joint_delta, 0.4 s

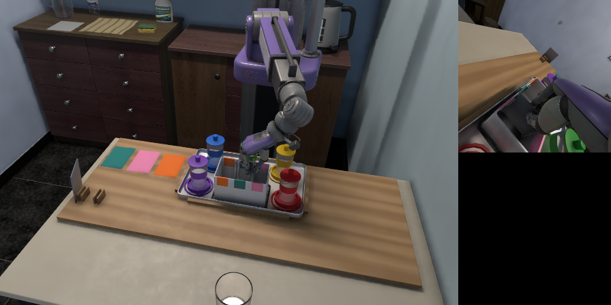R joints -20 85 117 -38 -89 94, 657 94 959, -1 -3 -100, 31 -95 3, 3, tips 16 39 122, 23 60 122, 7 56 123, -7 28 64, -17 31 56. Torso joints 704. Base. Camera 1499 256 1662, -77 -22 -60, -29 96 2

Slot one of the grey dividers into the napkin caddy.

R500509499500493495523t499489500i500511500m499512500r499501506l500500510 B500500500
